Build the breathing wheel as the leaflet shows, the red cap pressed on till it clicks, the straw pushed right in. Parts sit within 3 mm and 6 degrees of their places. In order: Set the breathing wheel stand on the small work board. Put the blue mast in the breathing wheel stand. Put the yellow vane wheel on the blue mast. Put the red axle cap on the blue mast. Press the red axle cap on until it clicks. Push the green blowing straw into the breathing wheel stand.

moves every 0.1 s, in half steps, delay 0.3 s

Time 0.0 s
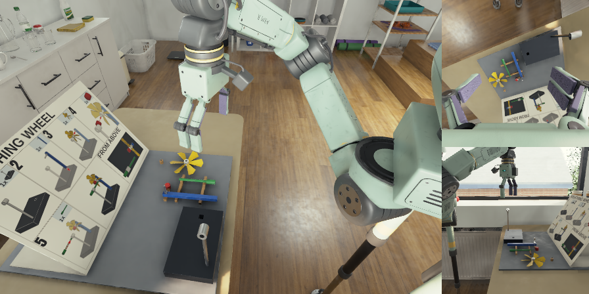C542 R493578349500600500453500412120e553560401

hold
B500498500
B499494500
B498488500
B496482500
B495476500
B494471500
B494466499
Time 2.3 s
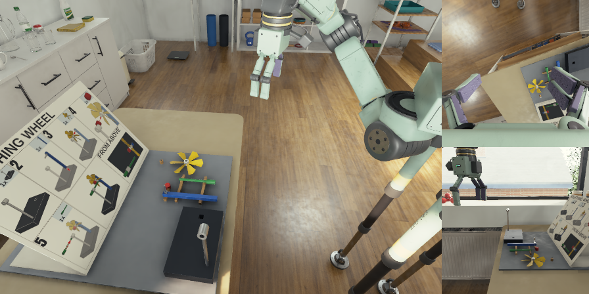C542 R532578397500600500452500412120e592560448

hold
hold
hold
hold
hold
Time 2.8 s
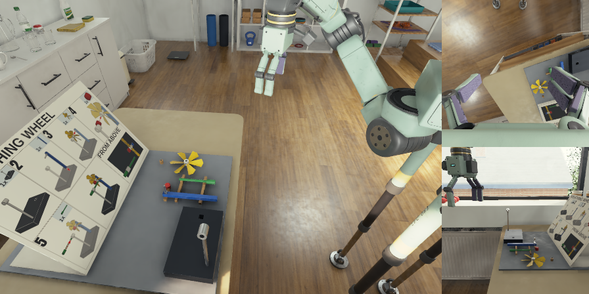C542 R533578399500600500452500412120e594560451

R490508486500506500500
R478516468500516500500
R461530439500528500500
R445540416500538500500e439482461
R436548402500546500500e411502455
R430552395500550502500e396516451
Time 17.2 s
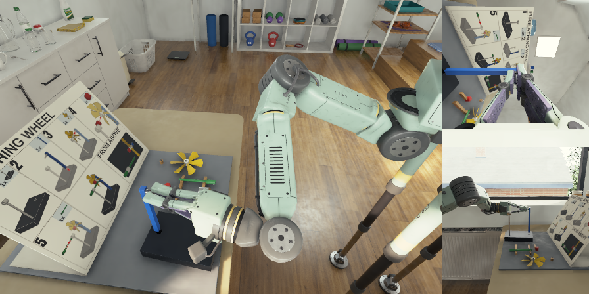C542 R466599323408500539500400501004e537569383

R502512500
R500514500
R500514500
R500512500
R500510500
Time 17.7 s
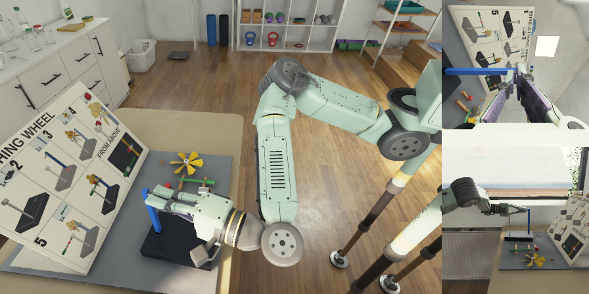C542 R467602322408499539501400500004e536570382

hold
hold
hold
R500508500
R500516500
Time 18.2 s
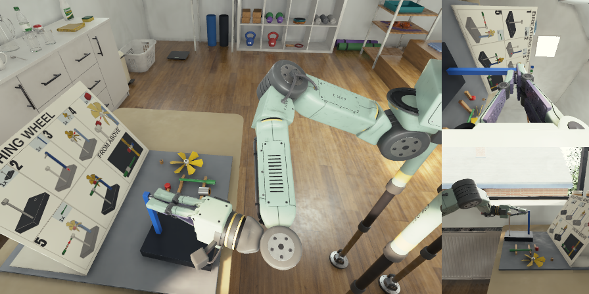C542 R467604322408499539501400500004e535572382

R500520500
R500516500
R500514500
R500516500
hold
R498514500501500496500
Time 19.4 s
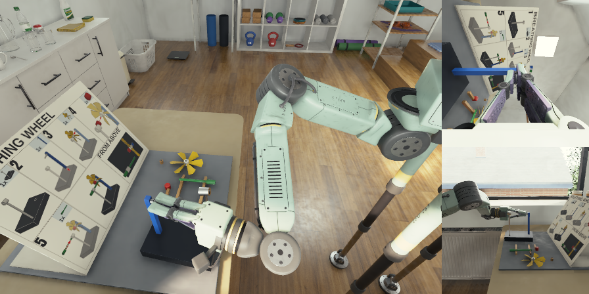C542 R467607322408498539502400499004e535574381

R500504498
R498504499
hold
R498504500
R500504502
R500506502
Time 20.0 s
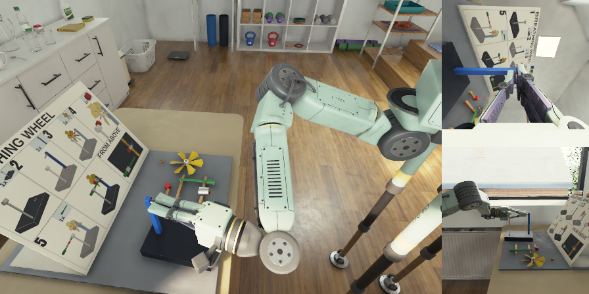C542 R467608322408499539500400499004e535574381

hold
R500502500
hold
hold
R500502500500500500518
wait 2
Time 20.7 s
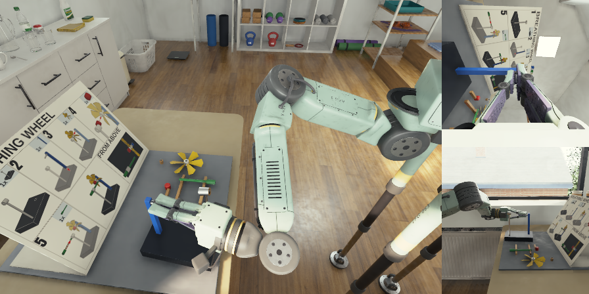C542 R467608322408499539501400499004e534574381

hold
hold
hold
hold
hold
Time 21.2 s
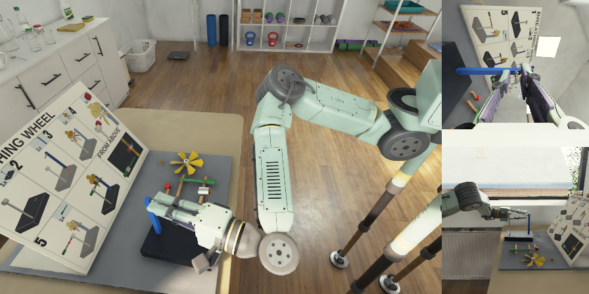C542 R467609322408499539501400499024e534574381

hold
hold
R510500498
R521498495
R542490488
R558476484498500499500
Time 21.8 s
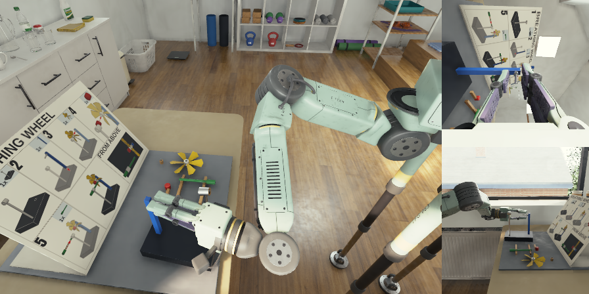C542 R468609322408499539501400499024e534574381

R569448480497500495500e520452491
R568424484496500491500e537424491
R560418500490500484500e541424517
R544434529483502473500
R521460565478504458500e521486596
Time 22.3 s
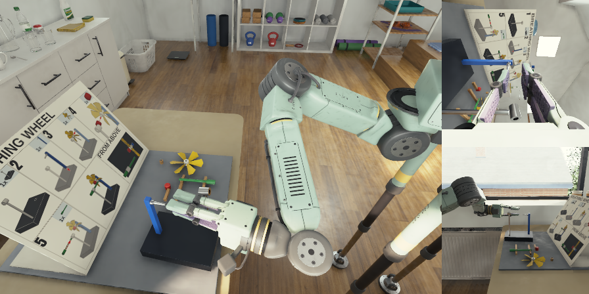C542 R482599318408503538497400501024e539565379

R507482591474504449500e515514624
R496502606469504446500
R488518606469504446500
R477542604471504447500
R468562598474504449500
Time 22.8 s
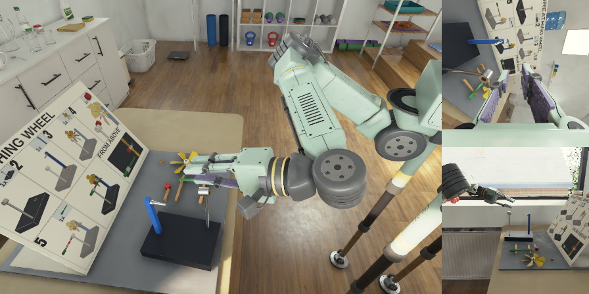C542 R488590335417543535462410521024e545562403

R463576597474506451500
R463580597474506451500
R463582597476506450500e515558554
R465582595478506452500e517532539
R465578595478506452500e510526524
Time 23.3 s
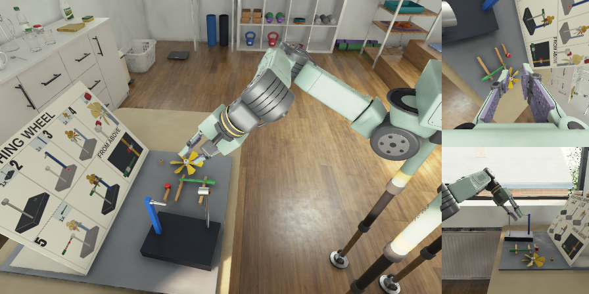C542 R480605361448583522429444543024e549578427

R465578595478506452500e496536511
R468576584479506456500e492528500
R474570566483506465500e488524493
R485550542491504480500e490520494
R494532520498502490500
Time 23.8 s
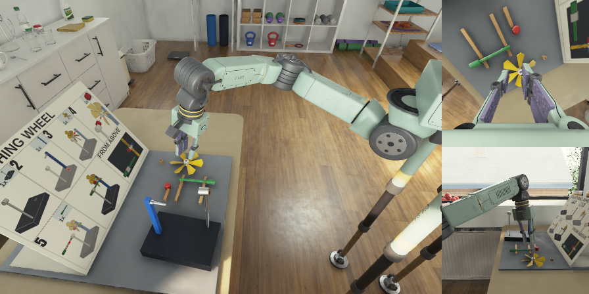C542 R471626385490599504416489553024e550587432

R497514505
R498504500
R500500500
hold
R500500500
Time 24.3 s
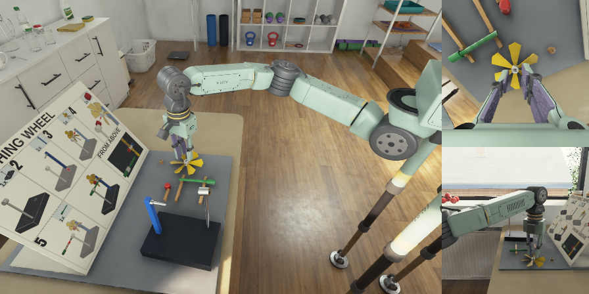C542 R469634391500600500417500555024e548590431

R500504500
R502510500
R502518500498498500500
R502524500
R500520500
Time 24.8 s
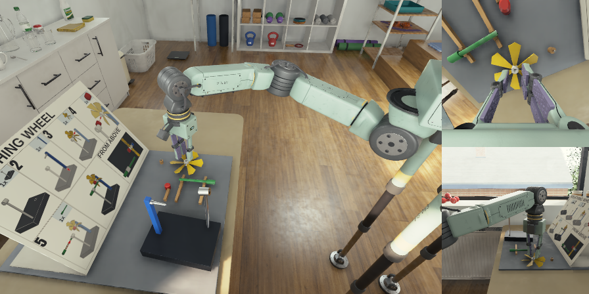C542 R470635391500600500417500555024e548591431

R500512498
R500504500
hold
hold
R500500500500500500490
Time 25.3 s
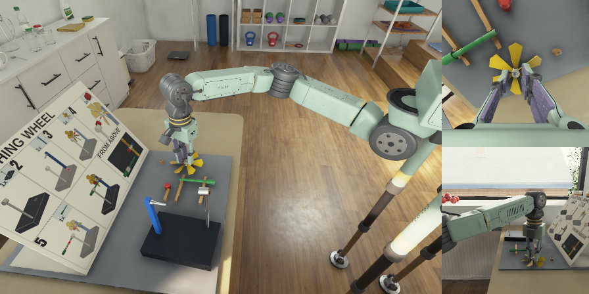C542 R470639390500600500416500555024e549593432

R500500500500500500490
R500500500500500500490
R500500500500500500482
hold
hold
hold
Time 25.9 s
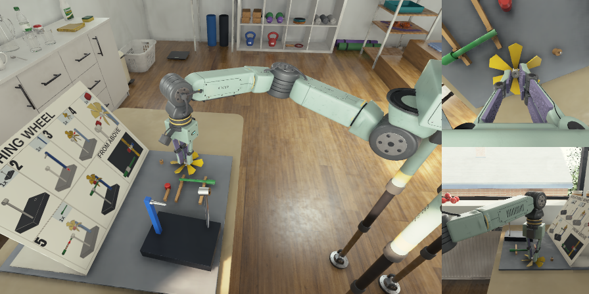C542 R470639390500600500416500555014e549593432

hold
hold
hold
R500490500
R500476498501500504500
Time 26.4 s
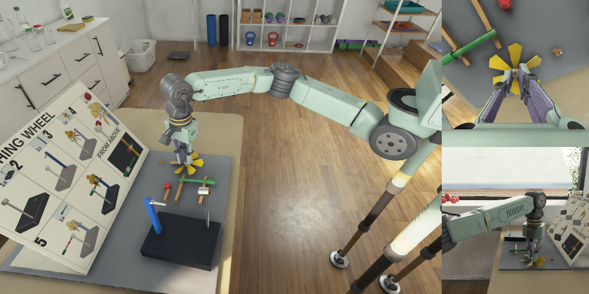C542 R470639390500600500416500555014e549593432

R501450487503494514500
R504426474507488523500
R506404455513482538500
R507392441516478552500
R508388437522474557500
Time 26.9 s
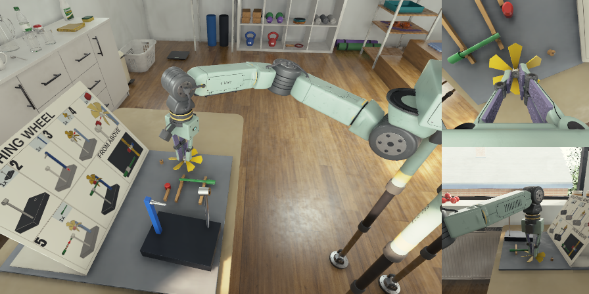C542 R470630388491600502415491551014e551588433

R509386434524474558500
R509386432528474559500e513462493
R508386430530476559500e501478487
R507396426529480555500e484490475
R510416420530484548500e468496462
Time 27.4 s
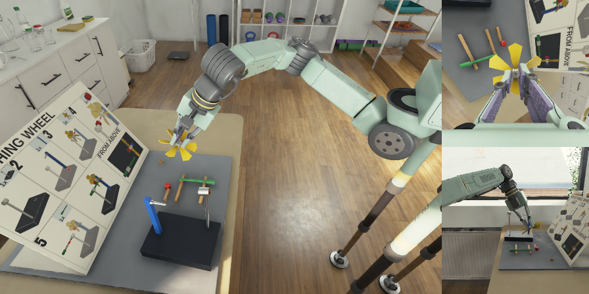C542 R472601372443581513423442526014e558572435

R512454405526488539500e454502445
R515488388522492532500e450492428
R516516377517494527500
R519524372516494523500
R518530375515496521500
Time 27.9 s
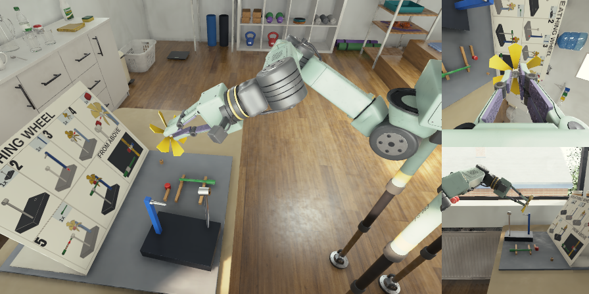C542 R475584349415549519450413499014e550570423

R516532383515496521500
R513544415519496526500
R507560453524496533500
R501576496527496535500e482522467
R499580523524496531500e490516482
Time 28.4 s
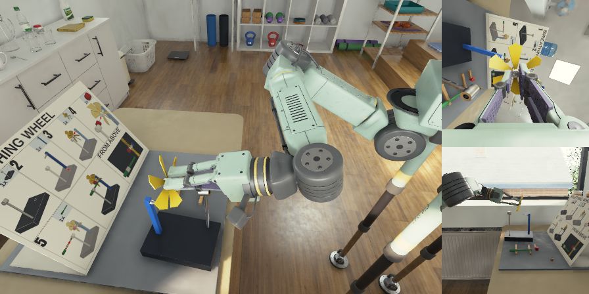C542 R479591319406526522470406484014e540566396

R498564525515498521500e493510489
R499538515509500510500
R499518506
hold
R500500500
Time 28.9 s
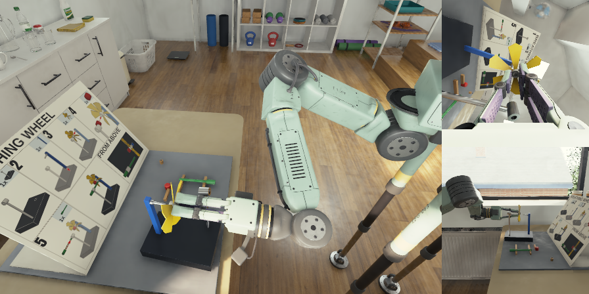C542 R479608321402499522493406467014e537569390

hold
hold
R498500500
R496498501500498500500
R492500502
R488500503
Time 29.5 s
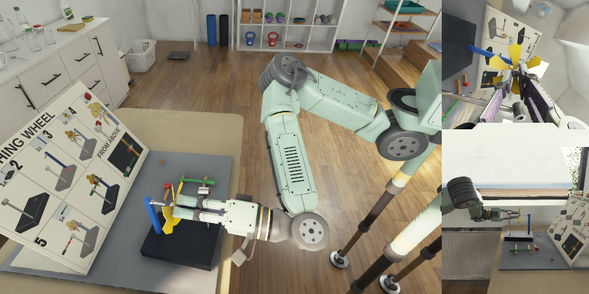C542 R479609322402499522493406466014e537570390

R482500504
R477500506
R475500506
R473500506
R477500506
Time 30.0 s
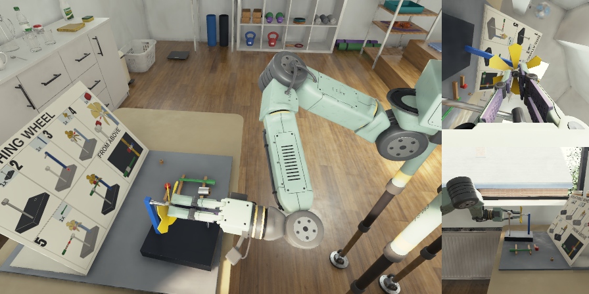C542 R476608322402499521493406466014e537570391

R482500504
R490500502
R496500501
hold
hold
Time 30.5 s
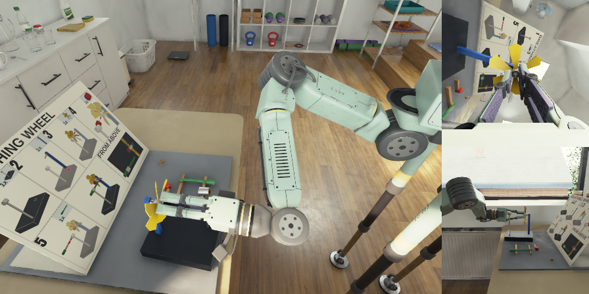C542 R470608324402499521493406466014e537570392

R500500498500500500510
hold
hold
hold
hold
hold
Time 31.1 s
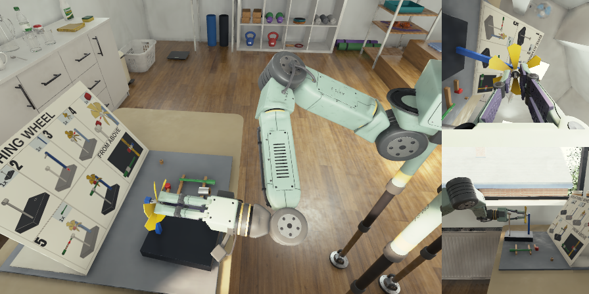C542 R470608324402499521493406466024e537570392

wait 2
R510500498
R523496494498500499500
R548484485487500489500
R566468476474502477503
R580448467459506465500
R579436469448510453500
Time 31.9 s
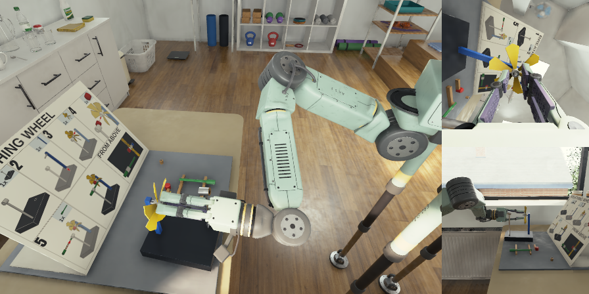C542 R473608323402501521492406468024e538570392

R555434491444516447500
R523438521444520445500
R481450560448524444500
R453464589451528448500e516510566
R441494596457530450500e517510562
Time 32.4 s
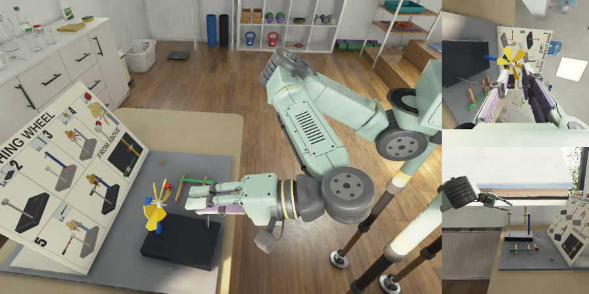C542 R491594317412544520457410509027e538570397

R439522590463530455500e514510550
R441562580470528458500e503530538
R445588573474528461500e499536531
R446602568478528460500e497538523
R446600568481528461500
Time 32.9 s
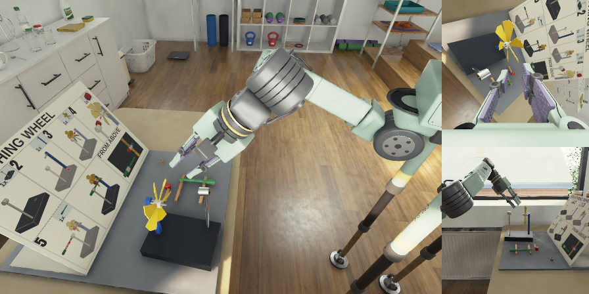C542 R479591339446583512432449552027e541575411

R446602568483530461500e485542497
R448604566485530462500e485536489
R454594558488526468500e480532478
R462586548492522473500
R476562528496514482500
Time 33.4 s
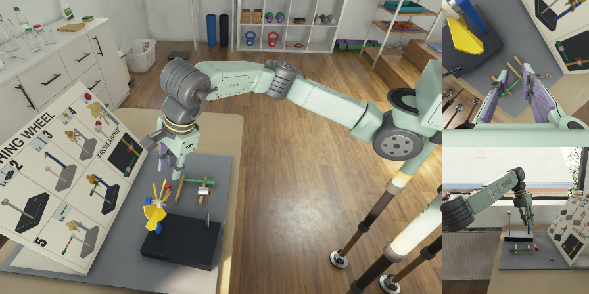C542 R465618357482598504437486576027e538585412

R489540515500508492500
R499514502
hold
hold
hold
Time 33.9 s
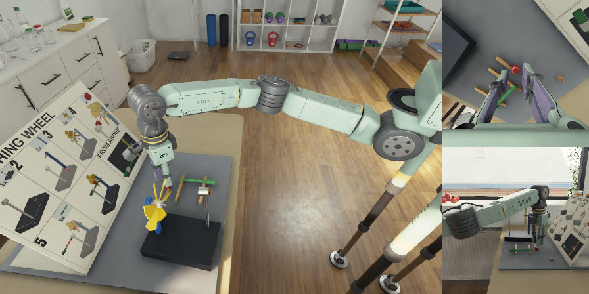C542 R458634365500600500447500585027e535592408

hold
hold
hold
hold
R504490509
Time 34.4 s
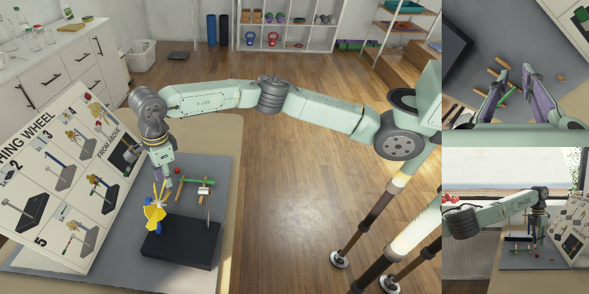C542 R458634365500600500447500585027e535592408

R509482520
R518474543
R529478563e530482559
R533496579e539480571
R529518579
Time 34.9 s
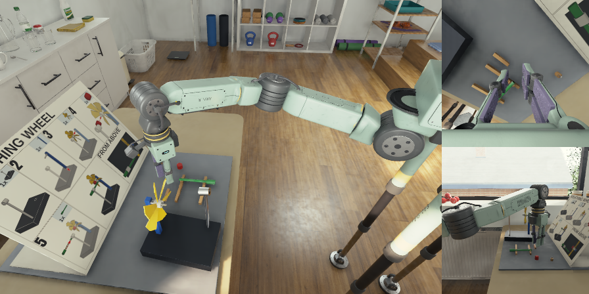C542 R460631369499600500447499585027e537590412

R521526561
R513520538
R506510515
R501504504500500498500
hold
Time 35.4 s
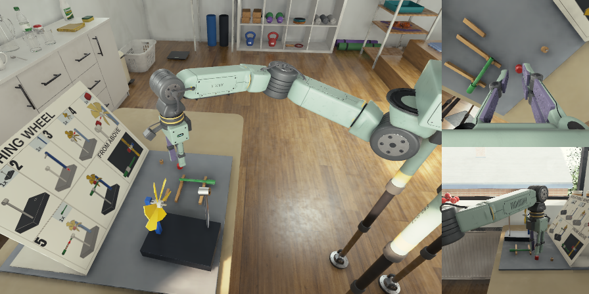C542 R466634386499600500447500585027e545589427

hold
R496502501
R490508500
R490522500
R494532499
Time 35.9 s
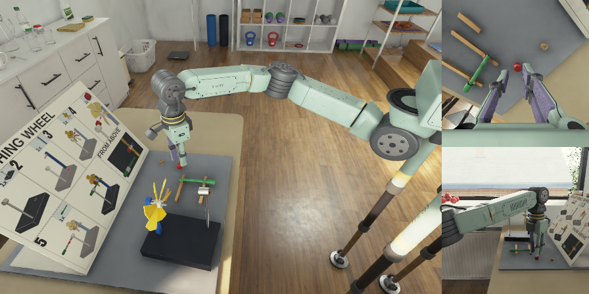C542 R466634386500600500447500585027e545590427

R496530501
R498520500
hold
hold
hold
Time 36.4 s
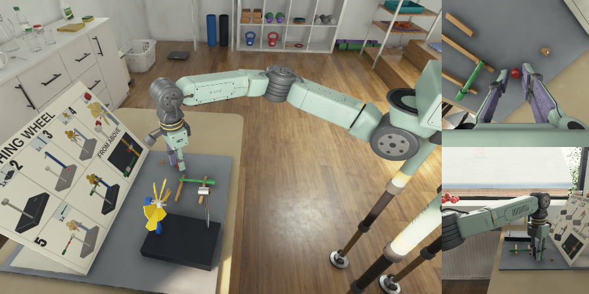C542 R464641386500600500447500585027e544593426

R500500500500500502473
hold
R500500500500500500500
hold
hold
hold
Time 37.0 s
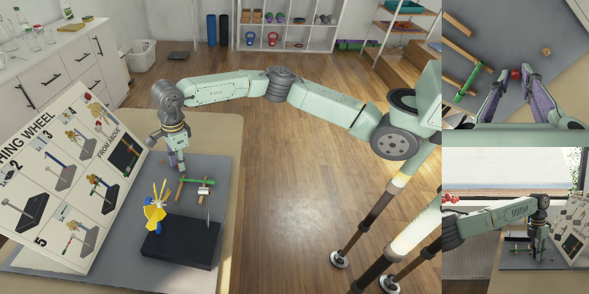C542 R464641387499600500447499585017e544593427

hold
hold
hold
hold
R500490500
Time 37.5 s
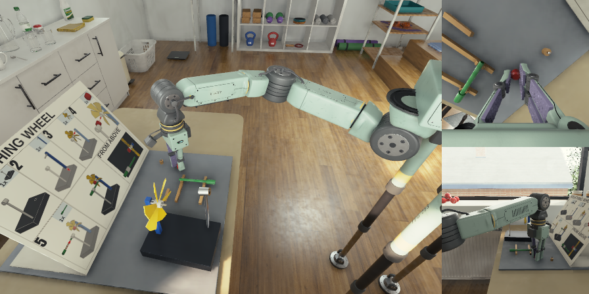C542 R464641386500600500447500585016e544593426

R501478498500498502500
R505456486502494508500
R508434473504488518500
R512414454509478529500
R516406439513472536500
R520400429518468543500
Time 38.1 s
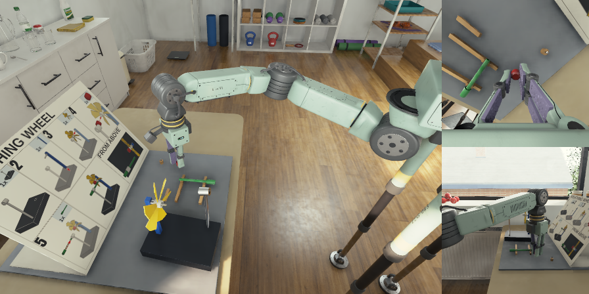C542 R465632384493600501444495582016e546588427

R522400427521466544500
R522400427523466544500e519444493
R522402427524468542500e503468485
R519402426528470541500e492480475
R519406424530472542500e486482466
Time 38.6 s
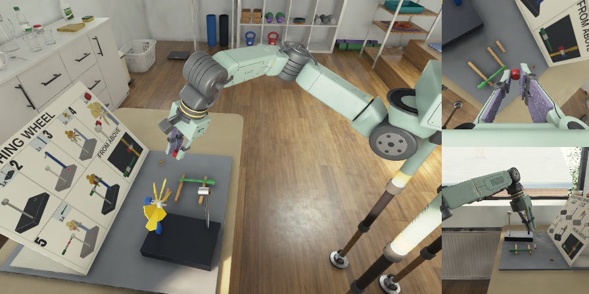C542 R470607366456589510432459560016e552573428

R519428415535474543500e484476457
R515460408537476543500e473488447
R512496394541478544500e465492430
R510522385544480545500e453510413
R509534383545484545500e455506398
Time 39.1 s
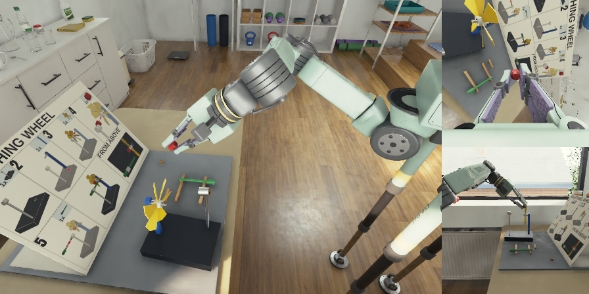C542 R475586345423562517443422527016e549568419

R509538389545486543500e466494389
R508544420545490541500e477490405
R505552462539492536500
R502564508531496528500
R500566533523498519500
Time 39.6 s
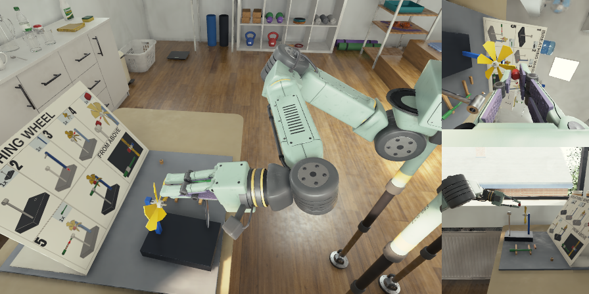C542 R477594318404519522477404484016e539567393

R497550531511500510500e497508507
R498532519505500505500
R499514506e501496496
hold
hold
